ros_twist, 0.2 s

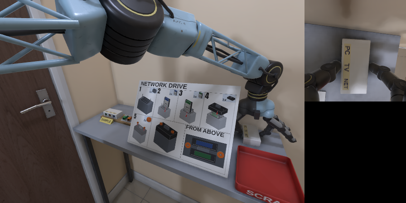R 857 -584 34, 21 -8 -97, -11 -99 6, 57, tips 0 -42 175, 30 121 161, 0 38 178, -30 124 157. Camera 230 -400 412, 85 37 -37, 37 -93 -8

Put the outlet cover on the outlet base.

twist: {linear: {x: 0.000, y: 0.027, z: 0.063}, angular: {x: 0.03, y: -0.05, z: 0.04}}
gripper: {position: 0.039}
thumb: {thumb_x: 0.000, thumb_y: 0.058, thumb_z: -0.015}
index: {index_x: 0.000, index_y: -0.024, index_z: 0.019}
middle: {middle_x: 0.000, middle_y: -0.092, middle_z: -0.030}
ring: {ring_x: 0.000, ring_y: -0.020, ring_z: 0.022}
